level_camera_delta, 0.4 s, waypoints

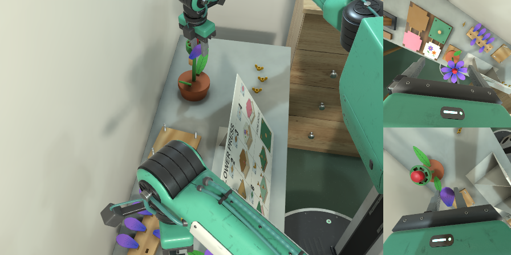R 28 861 1040, 10 99 9, 72 -1 -70, 34. L -25 680 311, 0 100 0, -13 0 99, 110. Base. Camera 1143, 0 77 64, 100 0 0

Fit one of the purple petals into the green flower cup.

R537461587501561498466 L500500500 B500500500
